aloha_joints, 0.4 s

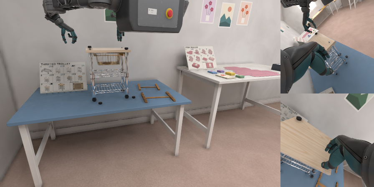R joints 114 25 -111 126 68 -87 120, 433 -43 501, 1 0 -100, 95 -31 1, 43, tips 15 18 125, 24 76 125, 6 76 125, -10 40 66. L joints 88 32 -92 39 126 -102 -113, 615 297 478, 0 -2 -100, 54 84 -2, 41, tips 15 -19 125, 23 -75 126, 6 -75 125, -10 -40 66. Torso joints 447. Base. Camera -745 534 529, 78 -52 -34, -54 -84 2
[1.539, 0.554, -1.607, 0.678, 2.202, -1.787, -1.973, 0.42, 0.015, -0.019, 0.125, 0.023, -0.075, 0.126, 0.006, -0.075, 0.125, -0.010, -0.040, 0.066, 1.987, 0.428, -1.940, 2.192, 1.191, -1.510, 2.102, 0.45, 0.015, 0.018, 0.125, 0.024, 0.076, 0.125, 0.006, 0.076, 0.125, -0.010, 0.040, 0.066, 0.447, 0.000, 0.000, 0.000]

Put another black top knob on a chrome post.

[1.540, 0.553, -1.607, 0.677, 2.202, -1.789, -1.973, 0.43, 0.015, -0.019, 0.125, 0.023, -0.074, 0.126, 0.006, -0.075, 0.125, -0.010, -0.040, 0.066, 2.047, 0.737, -2.027, 2.349, 1.117, -1.464, 1.971, 0.45, 0.015, 0.018, 0.124, 0.024, 0.075, 0.125, 0.006, 0.076, 0.125, -0.010, 0.040, 0.066, 0.447, 0.000, 0.000, 0.000]
